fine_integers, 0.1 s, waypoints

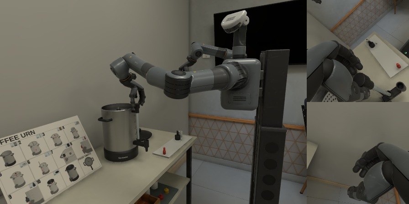R 401 -338 397, 1 0 -100, 87 -50 1, 30, tips 16 23 124, 26 70 125, 6 70 125, -13 40 66. L 546 200 317, 0 1 -100, 29 96 1, 38, tips 17 -17 123, 26 -72 125, 6 -71 124, -13 -42 61. Base. Camera 115 1163 539, 33 -92 -20, -94 -33 -3
40076,-33834,39720,27131,15710,39,3045,1642,2323,12375,2565,7034,12463,560,7002,12452,-1311,4025,6644,54609,20016,31663,4601,31054,194,3828,1736,-1672,12338,2581,-7194,12456,560,-7105,12422,-1338,-4189,6053,0,0,0

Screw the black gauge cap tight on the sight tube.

40020,-33806,39747,27098,15732,84,3072,1664,2266,12341,2577,7037,12461,560,6936,12453,-1333,4032,6580,54600,20074,31660,-2094,31351,197,3730,1636,-1972,12338,2606,-7308,12455,560,-7305,12422,-1339,-4089,6553,-7,0,4
